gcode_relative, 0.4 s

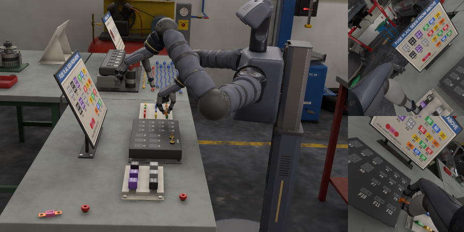R 427 -59 902, 0 0 -100, 97 22 0, 5, tips 15 36 124, 23 56 125, 6 56 125, -10 41 57, -22 41 52. L 462 355 1146, 0 0 -100, -100 0 0, 96, tips 15 12 123, 21 -106 124, 4 -106 125, -13 -107 122, -28 -104 102. Base. Camera 102 1726 1554, 15 -93 -35, -98 -18 5

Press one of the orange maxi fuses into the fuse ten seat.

T1 G91 G1 X-30.9 Y74.4 Z-1.6 A0.0 B0.0 C0.0 S0.0
T1 M100 (ring) 0.0 1.8 -0.4
T1 M100 (little) -0.5 1.6 -1.6
